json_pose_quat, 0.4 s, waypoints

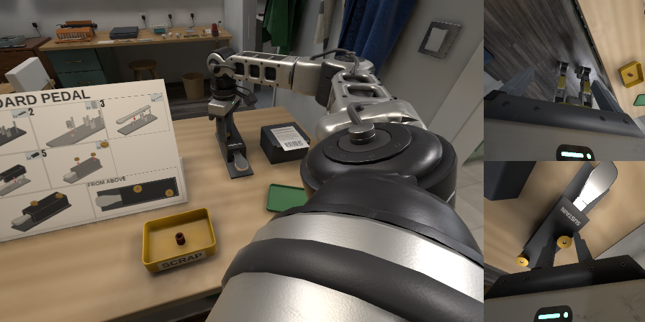R 402 -553 75, 0 0 -100, -15 99 0, 35. L 367 168 315, 0 0 -100, 0 -100 0, 110. Base. Head -61 40. Camera 81 -74 449, 37 -67 -64, -87 -49 0
{"right": {"position": [0.402, -0.553, 0.075], "rotation": [0.001, -0.077, 0.997, 0.002], "gripper": 0.035}, "left": {"position": [0.367, 0.168, 0.315], "rotation": [0.000, -1.000, -0.001, 0.000], "gripper": 0.110}, "base": [0.000, 0.000, 0.000], "head": [-1.064, 0.697]}

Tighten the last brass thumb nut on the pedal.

{"right": {"rotation": [0.000, -0.503, 0.865, 0.002]}}
